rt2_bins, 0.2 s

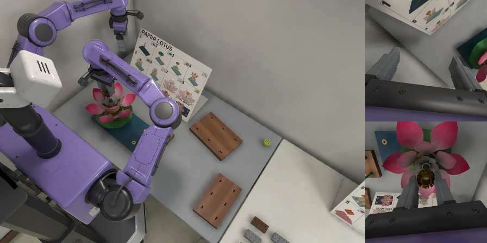R 374 135 242, 0 0 -100, -19 98 0, 32. L 620 276 258, 0 0 -100, -80 -59 0, 94. Base. Camera -4 -458 1085, 46 26 -85, 59 -80 7

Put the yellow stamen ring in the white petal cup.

0 128 128 126 128 128 128 175 128 128 128 128 128 128 0 128 128 128
